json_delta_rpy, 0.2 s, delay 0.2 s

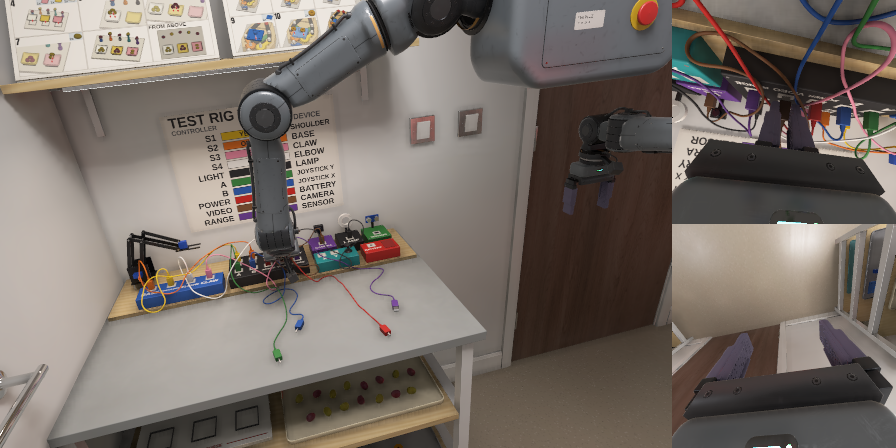R 175 -260 961, 0 0 -100, 0 100 0, 94. L 371 568 875, 79 2 -61, -3 100 -1, 15. Base. Camera -687 553 1431, 90 -13 -41, -19 -98 -10

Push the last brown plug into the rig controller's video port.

{"left": {"position": {"x": 0.4, "y": -0.3, "z": -4.6}, "grip": 0.00}}
